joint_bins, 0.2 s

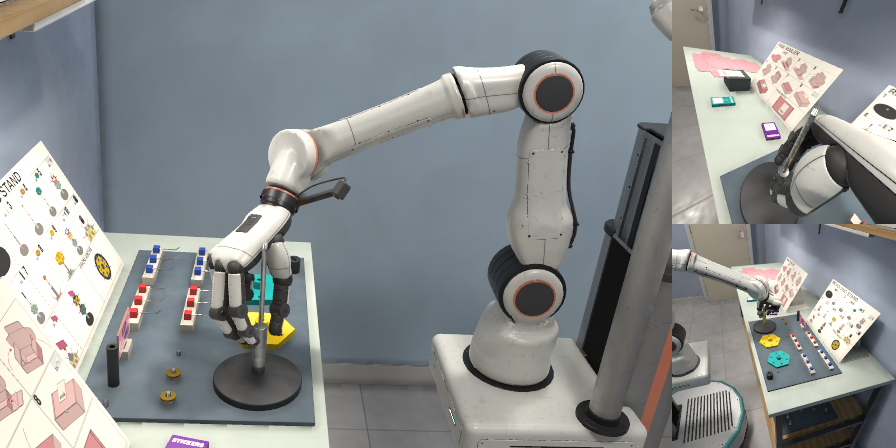R joints 3 0 117 32 62 -78, 531 140 111, -18 27 -95, 80 60 2, 30, tips 21 41 176, 34 92 178, 9 92 178, -14 57 94, -31 56 85. Torso joints 334. Base. Camera 543 1111 721, -11 -91 -40, -99 8 9

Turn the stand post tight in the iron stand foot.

129 155 97 104 180 72 56 128 128 128 128 128 128 128 128 128 128 128 128 128 128 128 128 128 128 128
